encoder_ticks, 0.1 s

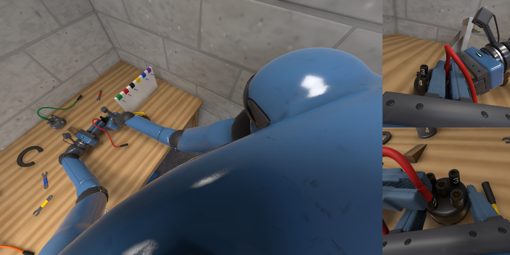R joints -27 30 59 26 -32 150, 692 157 29, 64 59 -50, 68 -73 0, 70. L joints 17 28 51 93 -80 78, 666 169 80, 47 -88 1, -88 -47 0, 11. Torso joints 616. Base. Camera 80 -37 721, 35 -27 -90, -60 -80 0
1740,2384,2723,2347,1680,3750,70,2245,2363,2628,3105,1139,2938,11,616,0,0,2048

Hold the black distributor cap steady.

1740,2385,2719,2345,1681,3749,55,2246,2363,2627,3105,1139,2937,26,616,0,0,2048
